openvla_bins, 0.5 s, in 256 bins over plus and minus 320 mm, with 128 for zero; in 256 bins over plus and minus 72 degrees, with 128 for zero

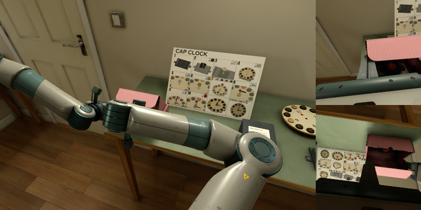R -25 29 715, 30 1 96, -93 -21 29, 0. L -174 -18 843, 30 -22 93, 95 15 -27, 2. Base. Camera 644, -4 -76 -65

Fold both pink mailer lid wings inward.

122 103 133 83 118 141 0 128 128 128 128 128 128 1 128 128 128
